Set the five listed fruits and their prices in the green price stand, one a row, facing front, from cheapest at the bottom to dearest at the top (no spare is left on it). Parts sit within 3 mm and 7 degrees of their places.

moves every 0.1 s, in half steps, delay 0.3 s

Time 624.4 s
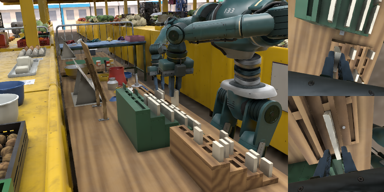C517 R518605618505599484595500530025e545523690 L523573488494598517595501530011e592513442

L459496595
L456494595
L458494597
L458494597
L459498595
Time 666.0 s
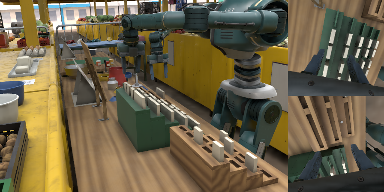C517 R518590618505599484595500530066e549520692 L488564547494598518595500530061e547510487

L566502422e557494417
L566502422e562490424
L567500423e565498429
L567502423e575502430
L567502421
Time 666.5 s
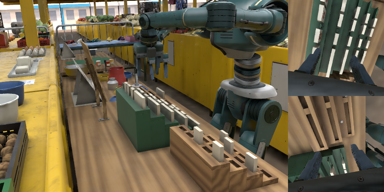C517 R518590618505599484595500530066e549520692 L506564526494598518595500530066e562508462

L567502421
L565500424
L562502429
L555502437
L539500454
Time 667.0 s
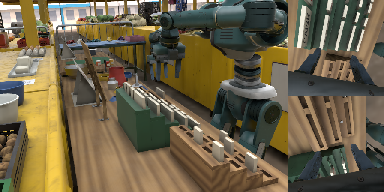C517 R518590618505599484595500530066e550520692 L523564507494598518595500530066e580509448

L526500472
L512500487
hold
hold
hold
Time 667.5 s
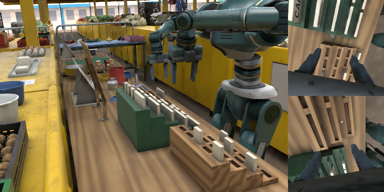C517 R518590618505599484595500530066e550520692 L534564494494598518595500530066e598511440

hold
hold
hold
hold
hold
